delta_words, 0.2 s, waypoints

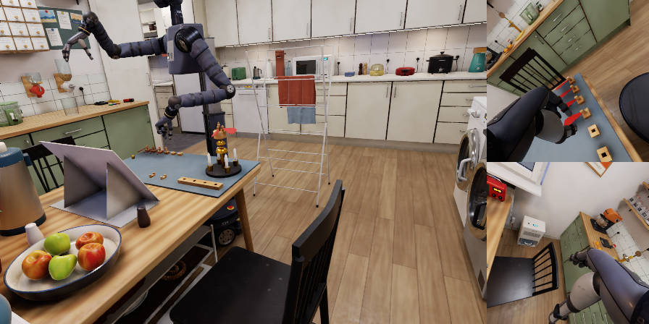R -884 -43 1625, 0 100 0, -85 0 -52, 96, tips 15 -12 123, 21 106 124, 4 106 125, -13 107 122, -28 104 102. L -459 404 1545, 0 100 -1, 91 -1 -42, 6, tips 15 -32 125, 16 -62 126, 7 -44 74, -10 -41 65, -22 -39 59. Base. Camera 1270, -3 35 93, 100 7 0

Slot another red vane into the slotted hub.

R right 0t500500500 L left 20 down 19 away 17 cw 4 open 1t501500500i501501500m500500499r500500500l500500500 B500500500
